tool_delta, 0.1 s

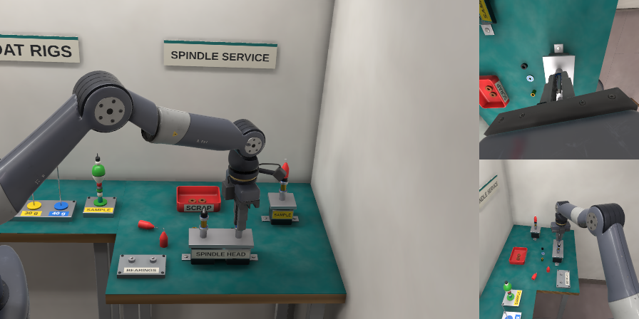R 47 815 1195, 0 100 0, 32 0 -95, 13. Base. Camera 921, 3 48 88, 100 -6 0

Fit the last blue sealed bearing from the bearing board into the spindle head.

R498500515500499500500 B500500500
